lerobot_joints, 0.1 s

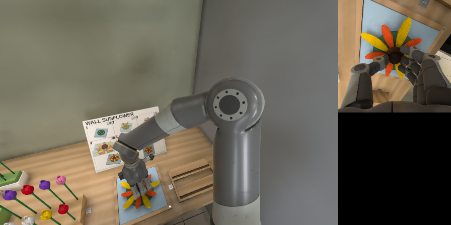R joints 17 28 63 126 -47 57 -158, 375 249 64, -5 -2 -100, -87 -49 6, 30, tips 0 -27 176, 30 22 177, 0 26 178, -30 22 177. Torso joints 687. Base. Camera 27 146 751, 80 -10 -60, -13 -99 0
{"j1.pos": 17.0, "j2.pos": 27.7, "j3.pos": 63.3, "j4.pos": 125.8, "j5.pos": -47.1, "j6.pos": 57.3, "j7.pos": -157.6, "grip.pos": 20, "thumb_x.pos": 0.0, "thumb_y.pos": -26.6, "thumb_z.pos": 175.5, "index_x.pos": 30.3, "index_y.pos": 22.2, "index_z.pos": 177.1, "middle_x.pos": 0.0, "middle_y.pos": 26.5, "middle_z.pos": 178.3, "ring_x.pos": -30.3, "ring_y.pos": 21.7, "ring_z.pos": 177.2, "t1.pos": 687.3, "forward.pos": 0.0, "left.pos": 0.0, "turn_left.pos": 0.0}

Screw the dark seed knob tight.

{"j1.pos": 17.1, "j2.pos": 27.6, "j3.pos": 63.3, "j4.pos": 125.8, "j5.pos": -47.0, "j6.pos": 57.2, "j7.pos": -157.6, "grip.pos": 10, "thumb_x.pos": 0.0, "thumb_y.pos": -16.7, "thumb_z.pos": 172.5, "index_x.pos": 30.3, "index_y.pos": 19.4, "index_z.pos": 176.3, "middle_x.pos": 0.0, "middle_y.pos": 18.1, "middle_z.pos": 176.1, "ring_x.pos": -30.3, "ring_y.pos": 18.2, "ring_z.pos": 176.6, "t1.pos": 687.3, "forward.pos": 0.0, "left.pos": 0.0, "turn_left.pos": 0.0}
